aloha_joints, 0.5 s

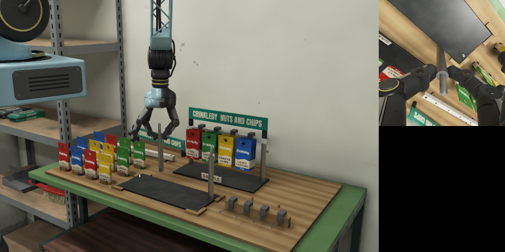R joints -8 54 19 111 -40 22 -90, 601 235 200, -2 2 -100, -83 55 3, 12, tips 0 -19 175, 30 95 176, 0 17 178, -30 106 171. Torso joints 870. Camera -186 -925 614, 60 75 -26, 78 -62 0
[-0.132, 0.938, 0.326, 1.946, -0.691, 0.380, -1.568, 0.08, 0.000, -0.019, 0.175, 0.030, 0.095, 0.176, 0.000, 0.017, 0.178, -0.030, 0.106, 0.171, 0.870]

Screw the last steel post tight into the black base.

[-0.211, 0.970, 0.376, 1.931, -0.796, 0.410, -1.687, 0.00, 0.000, -0.001, 0.168, 0.030, 0.095, 0.176, 0.000, -0.011, 0.164, -0.030, 0.108, 0.170, 0.870]
